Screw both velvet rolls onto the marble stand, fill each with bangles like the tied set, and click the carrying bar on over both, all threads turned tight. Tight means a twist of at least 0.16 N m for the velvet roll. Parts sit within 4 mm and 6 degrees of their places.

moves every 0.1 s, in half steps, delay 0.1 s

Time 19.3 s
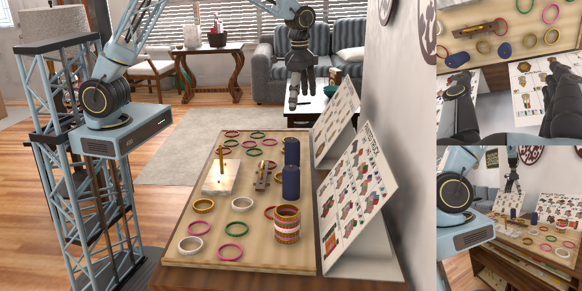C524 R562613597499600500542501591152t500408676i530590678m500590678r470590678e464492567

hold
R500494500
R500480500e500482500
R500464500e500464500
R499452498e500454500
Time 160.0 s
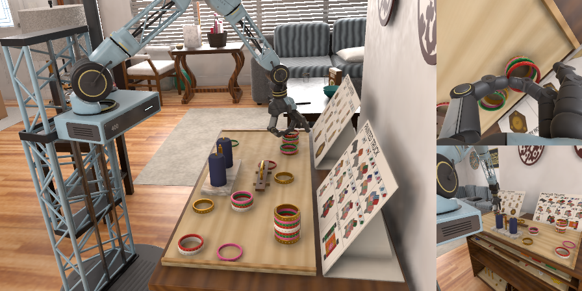C524 R557670647511599505590488543000t500487659i530596675m500506660r470595676e479511625

R500510500t500510494m500486491
Rt500503498m500495497r500500499
R500502500t500499500i500501499m500501500
Rr500501499
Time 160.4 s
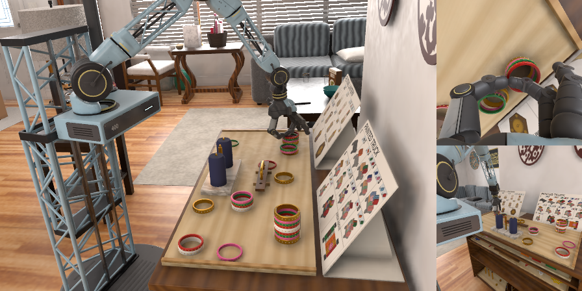C524 R557672647511599505590487543000t500486658i530595676m500506660r470594676e480512625

Rt500498500m500501500
Rt500496500i500513493m500506500r500512494
Rt500494500i500520489m500509500r500521488
Rt500494500m500509500
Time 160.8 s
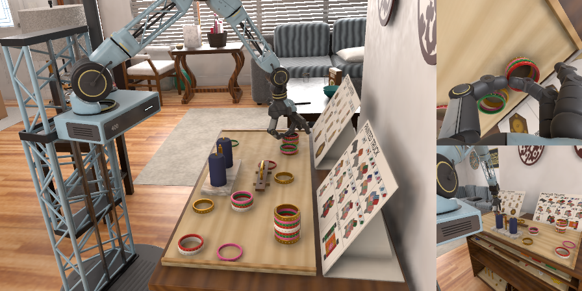C524 R557672647511599506590487543005t500483658i530606670m500512660r470605671e480512625

Rt500497500i500514491r500513491
Ri500511492r500509493
Ri500508493r500507495
R500498500r500507495
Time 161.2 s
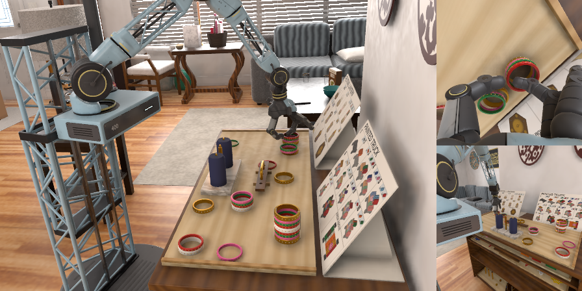C524 R557672647511599506590487543014t500480658i530622660m500517660r470620660e480512625

R497484499i500504496
R489472502500502500500i500503497
R459476505500508500500i500503497
R428492512498514501500i500503497
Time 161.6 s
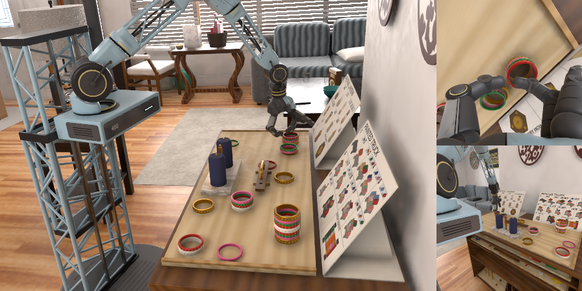C524 R554668648511599505591487540014t500480658i530620661m500517660r470625657e476508625

R402504518500520500500i500503497
R387510520500526500500i500503497
R381510519500530500500
R381510519499530503500i500507494
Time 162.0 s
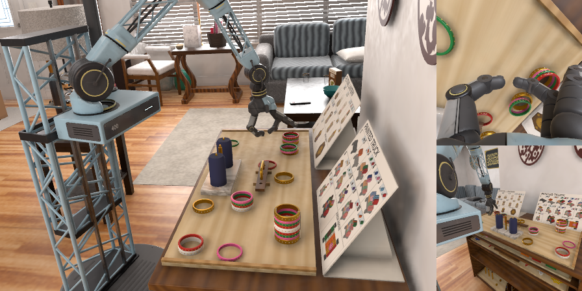C524 R531669652513599503596487523014t500480658i530617663m500517660r470624657e466500634

R381512519499530503500
R384512519498528501500i500508493
R390510518498526501500i500503497
R402508515501522502500
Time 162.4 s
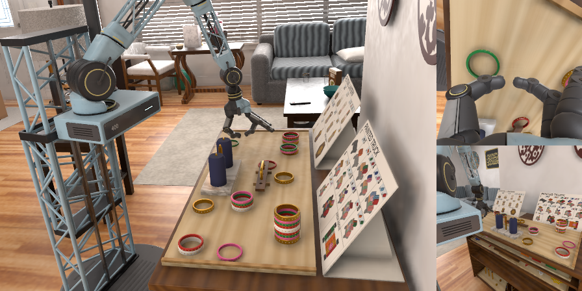C524 R507672656513599500599487502014t500480658i530625657m500517660r470624657e454496645

R419508513501516502500
R436506510499512503500
R458504508498508501500
R477502504
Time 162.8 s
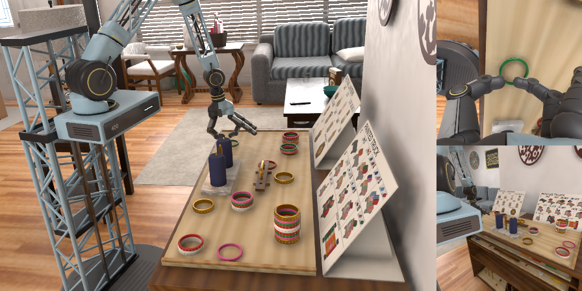C524 R493673658513599499599487492014t500480658i530625657m500517660r470624657e448494650

R491502501
R498500501
hold
hold
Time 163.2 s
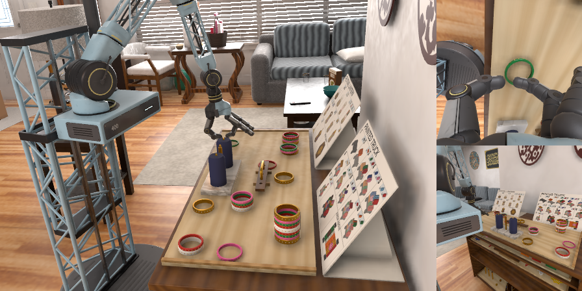C524 R491673658513599499599487492014t500480658i530625657m500517660r470624657e447494651

R498512501
R498524504
R499530503
R500526500
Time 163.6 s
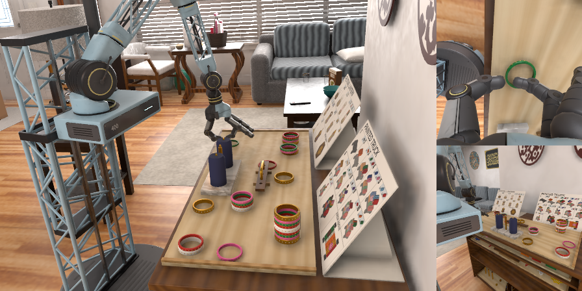C524 R491677659512599499599488492014t500480658i530625657m500517660r470624657e450497652

R499520498
R499514498t500502500m500498500
R500508500t500506500m500494500
R500506500t500505500
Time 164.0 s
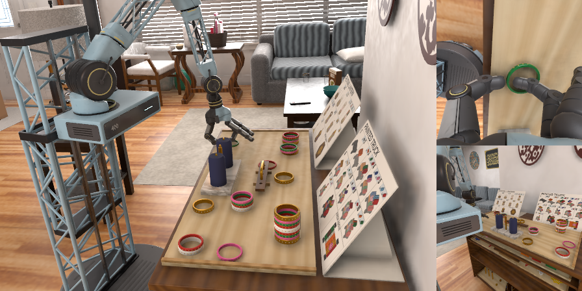C524 R491680659512599499599488492011t500481658i530625657m500516661r470624657e452499653

Rm500494499
Rt500503500m500494499
Rt500503501m500495500
Rt500503501
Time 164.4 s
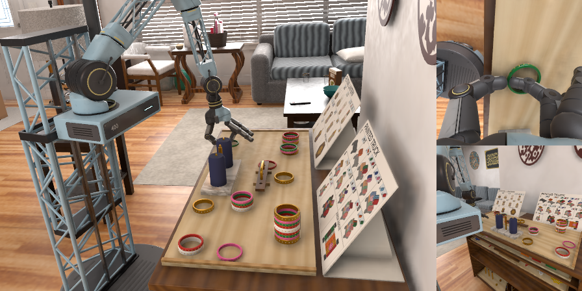C524 R491680659512599499599488492001t500485657i530625657m500509660r470624657e452500653

Rt500499501m500499500
Rt500501499i500497502m500496497r500498502
Ri500495505r500496504
R502498499t500503499i500494505m500495497
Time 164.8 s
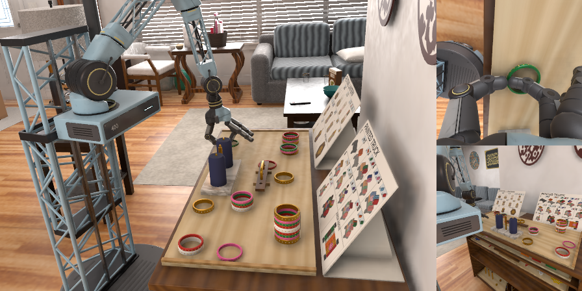C524 R491680659512599499599488492000t500485657i530622659m500507659r470623658e452500653

R502490499i500495505
R501476497i500496503
R501460497t500504499i500496503m500495498r500498501
R500438493t500504498m500494497r500497502
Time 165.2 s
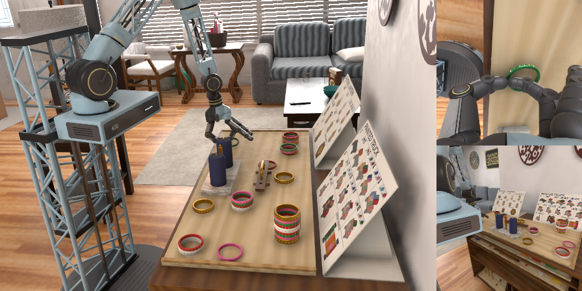C524 R491676658512599499599487492000t500486657i530616664m500507659r470620661e449496651

R500418484500502500500i500494504m500494497r500494504
R499402463500506500500t500504498i500492505m500492496r500492506
R499396443500512500500t500505498i500492505r500492506e428428452
R502406420500516500500i500492505m500491495r500492505e437434444
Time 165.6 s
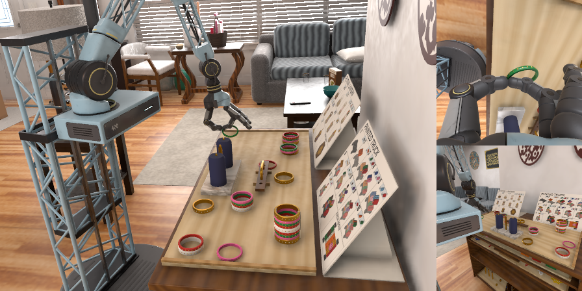C524 R491656651513599499598487488000t500486657i530609669m500506660r470612667e436481643

R502420404498518501500t500506497i500493504m500490494r500493504e451446441
R501438388499522503500t500507496i500496503m500489493e465456440
R498452383499524503500t500508496i500499501m500488493r500496502e475466441
R496466379498524501500
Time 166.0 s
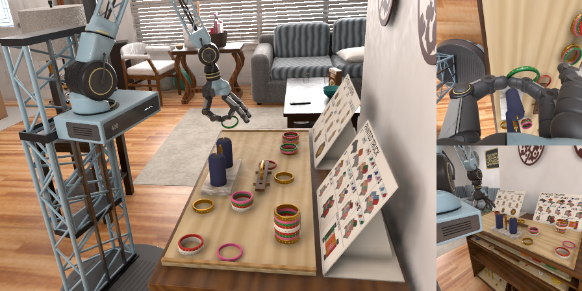C524 R491642629512599498595488473000t500486658i530604672m500506660r470605671e427471629

R496476375497524499500t500509495i500499500m500487492
R494484371497526499500m500486491r500498501
R492490372498526501500
R489496374498526501500t500510494i500498501m500484490r500497502
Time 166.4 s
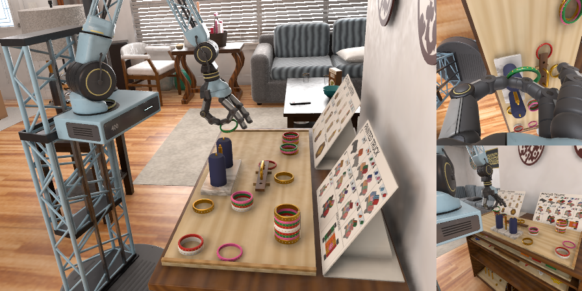C524 R489637603511599495589488456000t500486658i530602672m500506660r470603672e427467616

R486502374498526501500
R483506376498528501500t500511493i500497502m500483489r500497502
R485506379498528501500t500512493i500496502m500482489r500497502
R482508383497526499500t500512492i500496502m500482488r500496502e526506462
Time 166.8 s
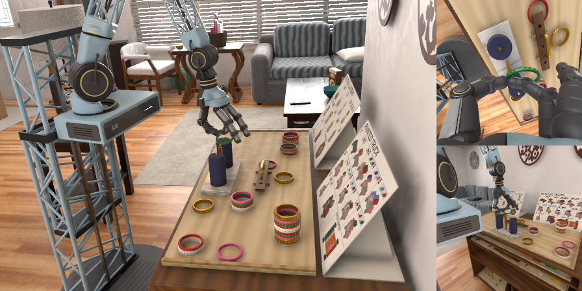C524 R486638576509599493578488439000t500486658i530600674m500506660r470600674e431466604

R482510386497524499500e528508460
R478512388498524501500t500513492i500497501m500481488r500497501e528510453
R477512386498526501500e527510447
R475510387497526499500e525510444
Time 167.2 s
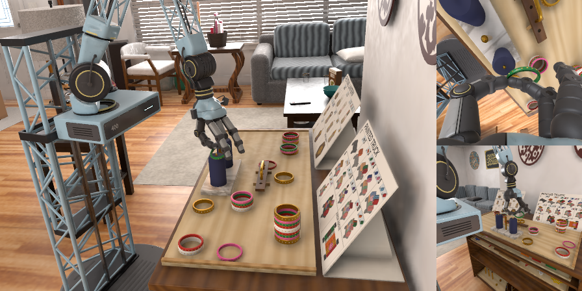C524 R481641552508599491566488425000t500486658i530596676m500506661r470596676e436468593

R475510390497524499500e524510442
R473512391500522500500i500499501m500481487r500499501e523514440
R470512390500524500500e522516438
R469514388498524501500e520518435
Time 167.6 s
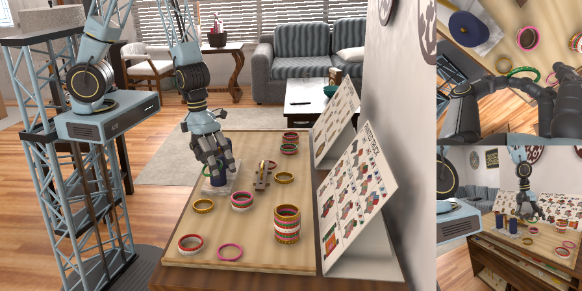C524 R476643528507599490551488415000t500486659i530595676m500506661r470595676e441471579

R467518392498522501500e521520430
R467524392497520499500e522524427
R467532396497520499500e530532429
R466540399498520501500e530540425
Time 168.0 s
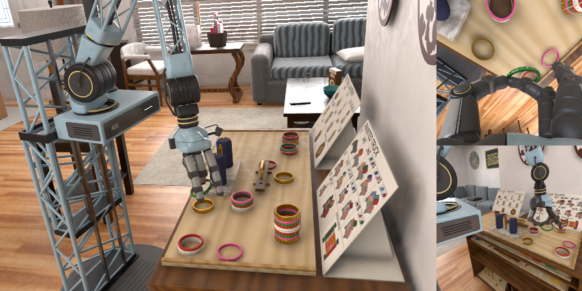C524 R468648505505599489537488408000t500486659i530595677m500506661r470595677e446476563

R468552410500518500500e527544415
R471562422499516498500e519546406
R479564445497510499500e510544411
R488560468
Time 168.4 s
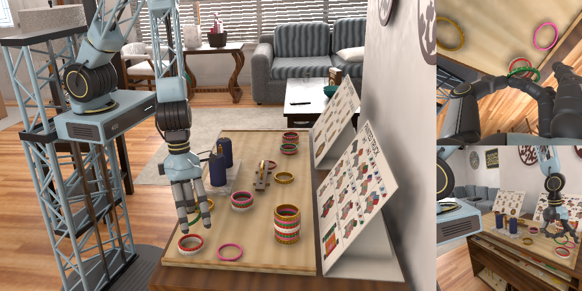C524 R462661489503599489527488404000t500486659i530595677m500506661r470595677e451486544

R495544487500502500500
R498528497
R500514500
hold
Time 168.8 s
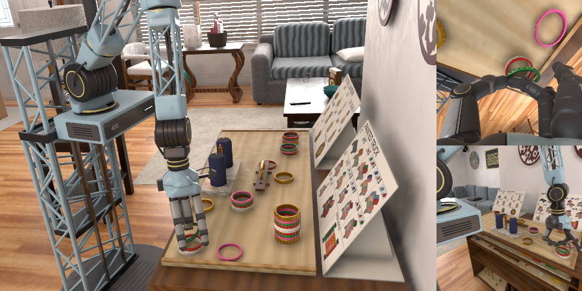C524 R461668487503599489526488404000t500486659i530594677m500506661r470595677e451491536

hold
R500508500
R499518498
R499522498
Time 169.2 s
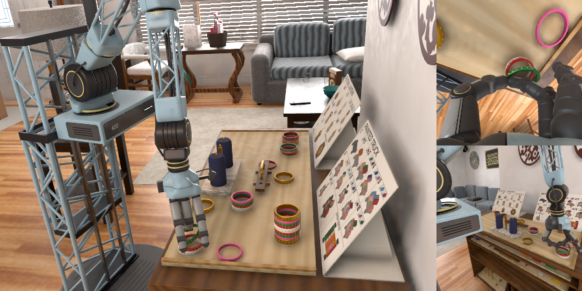C524 R461670487503599489526488404000t500486659i530594677m500506661r470595677e451492534

R500518500
R500514500
R500510500t500510493m500486491
R500506500t500504498m500495498
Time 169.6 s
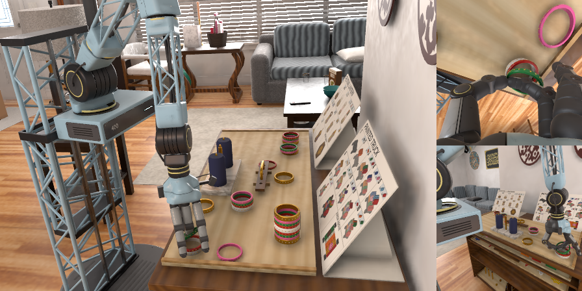C524 R461673487503599489526488404000t500486659i530594677m500505660r470595677e451494530

Rt500500499m500501501
R500504500t500499500
Rt500497500i500514493m500506500r500514493
Rt500494499i500517491m500508499r500520488
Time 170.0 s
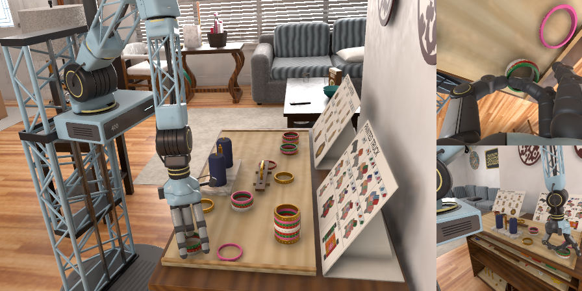C524 R462674487503599489526488404000t500485659i530597676m500508661r470597676e451494530

Rt500493499i500517490m500510499r500521487
Rt500495499i500514490r500517488
Rt500498500i500512491r500511491
Rt500501500i500511491r500506495
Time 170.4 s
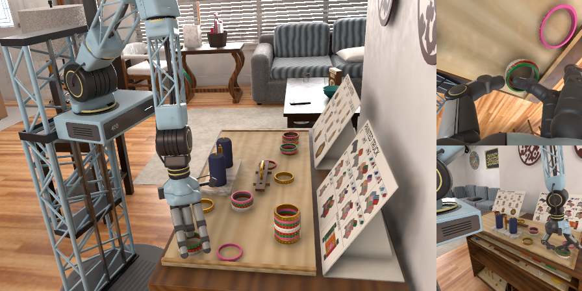C524 R461674487503599489526488404014t500479658i530617663m500517660r470620661e451494530

Rt500501500r500505496
R500498500
R500486500i500502498
R504474500r500501499
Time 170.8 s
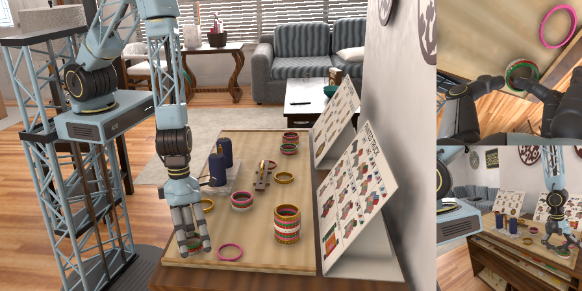C524 R461673487503599489526488404014t500480658i530624658m500517660r470624657e451494531

R528476493499508498500
R555486484500516500500
R578496480500524500500e572530560
R591500477498530501500e571538554
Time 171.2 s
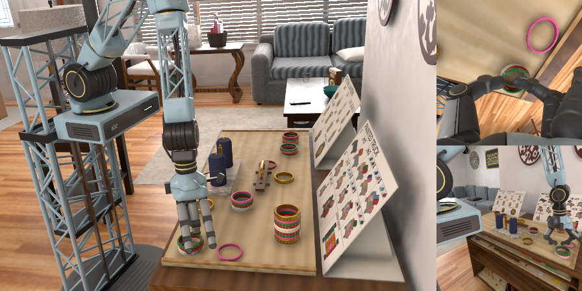C524 R472669484502599488515488402014t500480658i530625657m500517660r470625657e460495541

R583504475498530501500e572546551
R577506478500526500500
R564510483499522498500
R547512486499516498500
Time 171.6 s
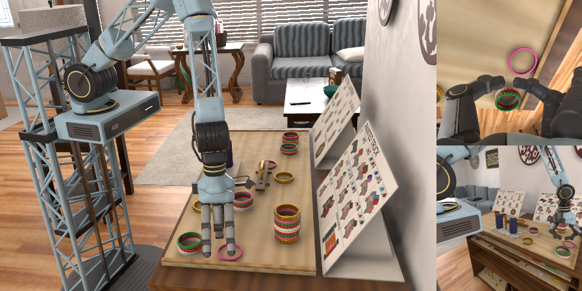C524 R488670479499599488495488401014t500480658i530625657m500517660r470625657e474505551

R527514491
R511514496
hold
R499502498
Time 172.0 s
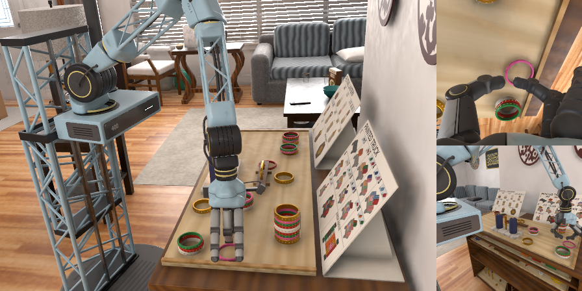C524 R491673478499599488492488401014t500480658i530625657m500517660r470625657e477509551

R500500500500502500500
hold
hold
R498512501
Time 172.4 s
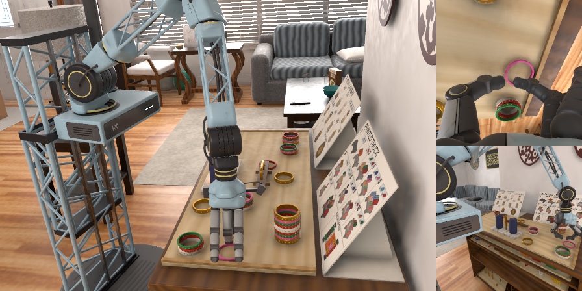C524 R492673478499599488491488401014t500480658i530625657m500517660r470625657e477509551

R498526501
R498532501
R500526500
R500518500
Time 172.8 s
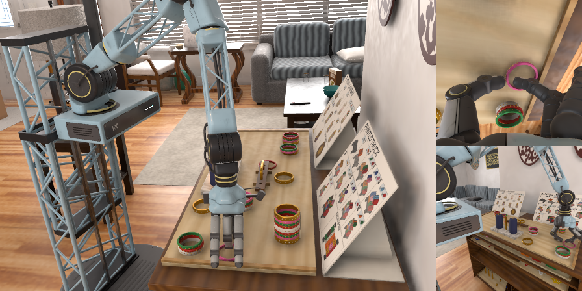C524 R491679478499599488491488401014t500480658i530625657m500517660r470625657e478512548

R501514502t500502500m500498500
R500510500t500505500m500495500
R500504500
Rm500495500
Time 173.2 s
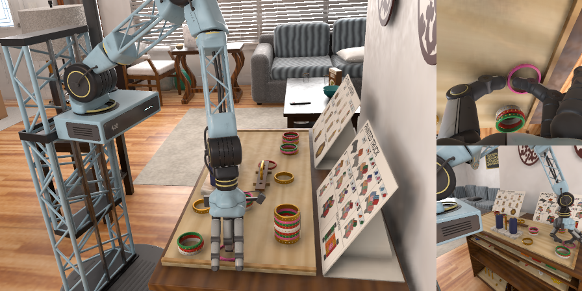C524 R491680479499599488491488401008t500483657i530625657m500514660r470625657e478513547

Rt500503501m500495500
Rt500503501m500495500
Rt500503501m500495500
Rt500504500
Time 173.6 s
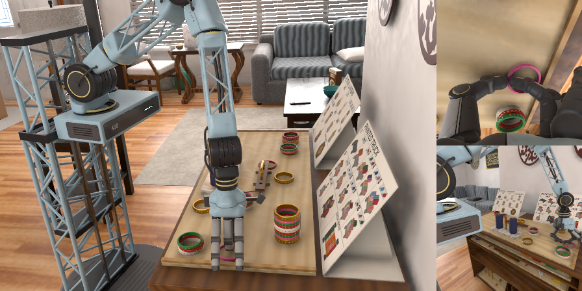C524 R491680479499599488491488401000t500486658i530625657m500509660r470625657e478513547

Rt500501499m500497498
Rt500502499i500496503m500495497r500496503
R498498497t500503499i500494505m500494497r500495504
R499490498t500503499r500494505
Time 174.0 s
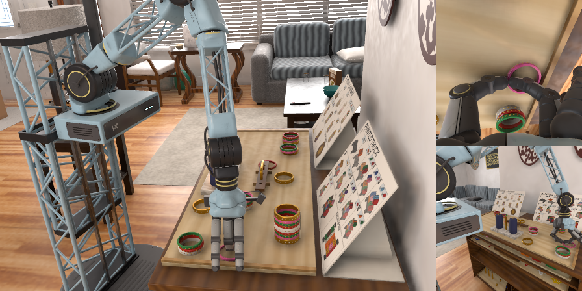C524 R491680478499599488491488401000t500486657i530621659m500507660r470621660e478513547

R499480498i500496504m500496498r500495504
R497470502t500504498i500496503m500495498
R485454506i500495504m500495497r500496503
R469444511m500494497r500496503
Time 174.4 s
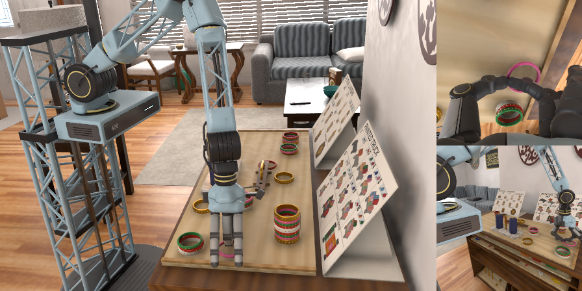C524 R490674479499599488491488401000t500487658i530616664m500507660r470616664e476508550

R443448517t500505497i500494504m500493496r500493505
R422460525i500492505m500492496r500492505
R414474527t500506497i500492505m500491495r500492505e451450496
R421484528i500492505r500492505
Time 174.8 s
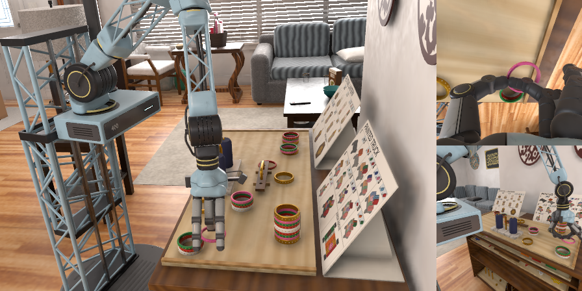C524 R476665483500599488491488401000t500486658i530608669m500507660r470608669e466496551

R436496521t500507496i500492505m500490494r500492505
R451504515t500508496i500492504m500489494r500492504
R470510508t500508495i500494503m500488493r500494503
R487512505t500509495i500495502r500495502
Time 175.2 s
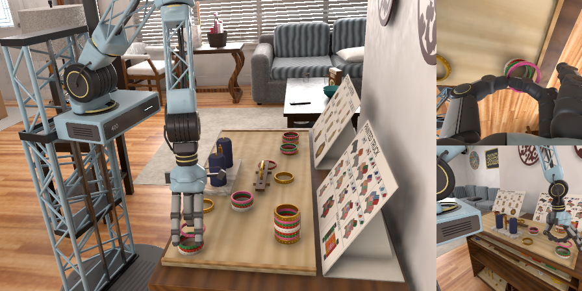C524 R465665487499599488491488401000t500487658i530599674m500507660r470599674e459492546

Ri500496502m500487492r500496502
hold
R500500500t500509494m500486491
Rt500510494
R499502498i500499500m500485491
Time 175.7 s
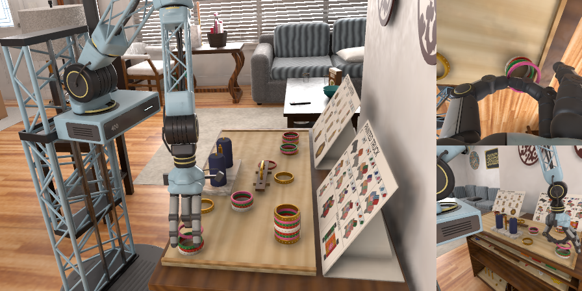C524 R465666488499599488491488401000t500487658i530596676m500507660r470595676e459492546

R495510499r500499500
R493520500t500510493m500484490
R496524500
R497520499t500511493
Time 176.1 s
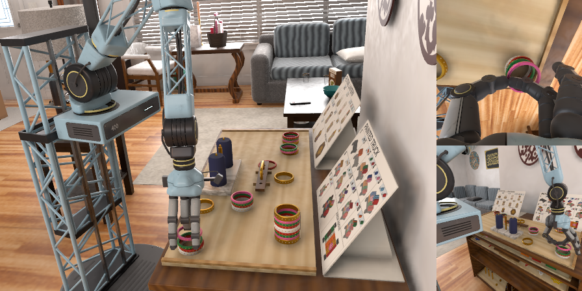C524 R464669487499599488491488401000t500487658i530594676m500507660r470594676e459494542

R500514500
R500508500t500509494m500487492
R500504500t500503498m500495497
Rt500499500m500501500
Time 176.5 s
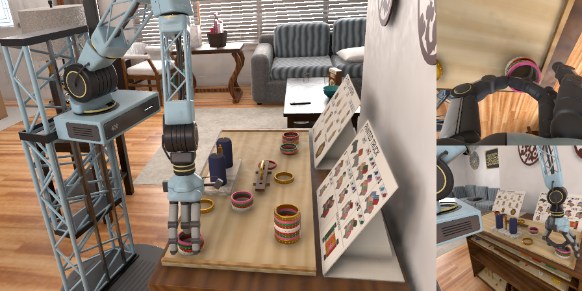C524 R463672487499599488491488401000t500487658i530595676m500507660r470594676e459495539

R500502500
Rt500498500
Rt500496500i500513493m500505500r500513493
Rt500493500i500517491m500509499r500517491
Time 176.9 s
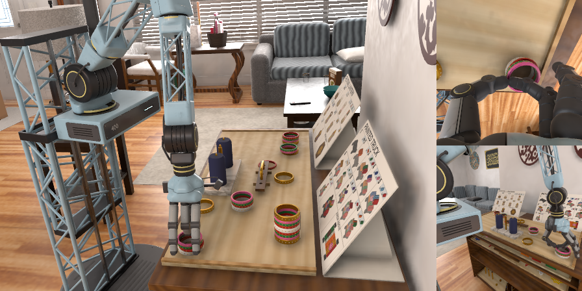C524 R463672487499599488491488401000t500486658i530595676m500508661r470594676e459496539

Ri500521487m500509500r500522487
Rt500496500i500517488m500506500r500517488
Rt500499500i500513490r500513490
Ri500509494r500508494
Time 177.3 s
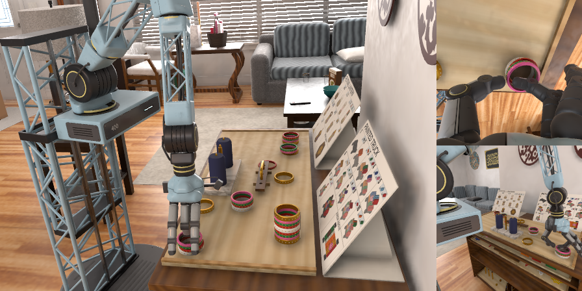C524 R463672487499599488491488401014t500480658i530617662m500517660r470618662e459496539

R500496500i500504497m500501500
R501482502t500496500i500502499m500504500r500502498
R503466505t500493500m500508500
R513450522498496501500t500489501i500501499m500510500r500501499
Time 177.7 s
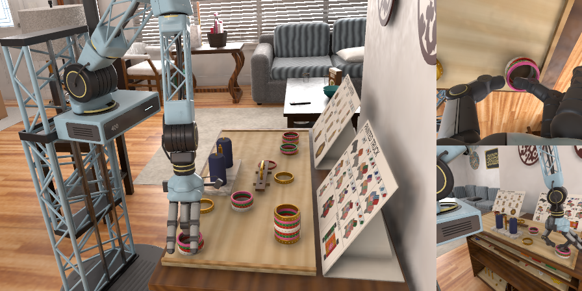C524 R464670487499599488491488401017t500479658i530624657m500519660r470623658e459493543

R530442543498492501500t500488502m500511500
R549450568498490501500t500488501m500512501e502466591
R563466588500488500500t500488506i500503497m500512507e498470580
R572482599500484500500t500488510m500512511e505482580
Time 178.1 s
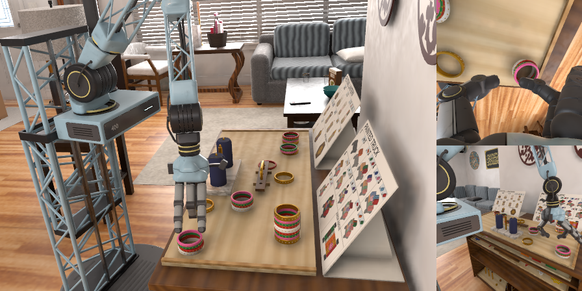C524 R471659498500599487497487401043t500466659i530621660m500532661r470625657e458486560

R573490605498482501500t500487515m500511515e517492588
R576494606498482501500t500490512m500508511e520498593
R575494604500482500500m500505507e515500593
R575494604500480500500m500502502e511504591
